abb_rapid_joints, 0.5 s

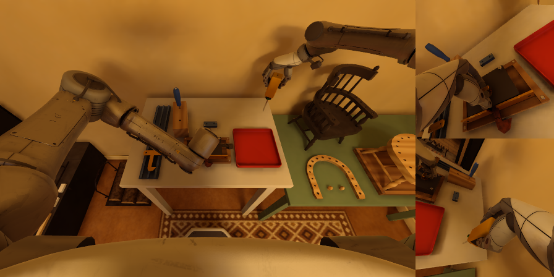R joints 80 63 -85 81 121 -45 -44, 739 -292 223, 3 -2 -100, 43 90 0, 36, tips 14 23 134, 24 75 135, 7 75 135, -11 75 131. L joints 73 29 -110 118 25 -84 129, 519 5 53, 0 1 -100, -99 -10 0, 0, tips 18 -40 122, 19 -63 123, 7 -47 76, -11 -43 68. Torso joints 844. Base. Head 0 55. Camera 130 -2 680, 57 0 -82, 0 -100 0
T_ROB_R: MoveAbsJ [80.3,62.8,-85.5,80.9,121.3,-45.5,-43.9], vmax, fine, tool0;
T_ROB_R: g_MoveTo 35.9;
T_ROB_R: Set_thumb [14.1,23.0,133.8];
T_ROB_R: Set_index [24.4,74.9,135.4];
T_ROB_R: Set_middle [6.6,75.2,135.4];
T_ROB_R: Set_ring [-11.2,75.1,131.1];
T_ROB_L: MoveAbsJ [73.4,29.2,-109.9,118.2,25.2,-84.5,129.3], vmax, fine, tool0;
T_ROB_L: g_MoveTo 0.0;
T_ROB_L: Set_thumb [18.0,-40.3,121.9];
T_ROB_L: Set_index [18.9,-62.6,122.9];
T_ROB_L: Set_middle [6.8,-46.8,75.7];
T_ROB_L: Set_ring [-10.8,-43.5,68.0];
Set_torso [843.8];
Set_base [0.0,0.0,0.0];
Set_head [0.0,54.9];

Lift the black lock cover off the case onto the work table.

T_ROB_R: MoveAbsJ [80.4,62.9,-85.5,81.1,121.2,-45.4,-43.7], vmax, fine, tool0;
T_ROB_R: g_MoveTo 20.7;
T_ROB_R: Set_thumb [17.1,62.0,119.8];
T_ROB_R: Set_index [22.4,52.8,128.2];
T_ROB_R: Set_middle [6.5,62.8,131.0];
T_ROB_R: Set_ring [-10.8,69.9,130.0];
T_ROB_L: MoveAbsJ [73.7,28.5,-110.5,118.8,24.0,-87.1,130.0], vmax, fine, tool0;
T_ROB_L: g_MoveTo 0.5;
T_ROB_L: Set_thumb [20.7,-65.8,109.2];
T_ROB_L: Set_index [24.1,-38.7,108.0];
T_ROB_L: Set_middle [6.8,-46.9,70.6];
T_ROB_L: Set_ring [-10.6,-44.5,62.9];
Set_base [0.0,-0.1,0.0];
